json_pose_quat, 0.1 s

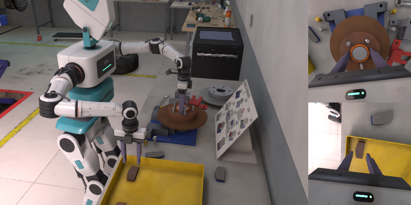R 443 -403 87, -1 1 -100, 99 12 0, 52. L 567 42 145, 0 0 -100, -12 99 0, 79. Base. Camera 840 -1329 909, -27 84 -47, 95 30 0
{"right": {"position": [0.443, -0.403, 0.087], "rotation": [0.005, -0.665, -0.747, -0.002], "gripper": 0.052}, "left": {"position": [0.567, 0.042, 0.145], "rotation": [0.000, 0.060, -0.998, 0.001], "gripper": 0.079}, "base": [0.000, 0.000, 0.000]}

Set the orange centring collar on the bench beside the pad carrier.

{"left": {"position": [0.567, 0.042, 0.144], "gripper": 0.064}}
